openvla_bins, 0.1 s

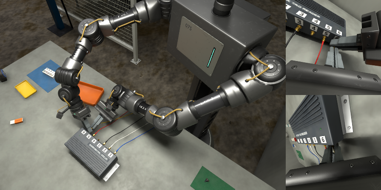R -264 171 974, 34 88 33, -63 -5 78, 8. L -241 153 984, -64 76 4, -75 -64 14, 1. Base. Camera 1786, 0 -59 -81

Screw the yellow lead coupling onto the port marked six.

128 128 128 133 124 131 0 128 128 128 128 128 128 1 128 128 128
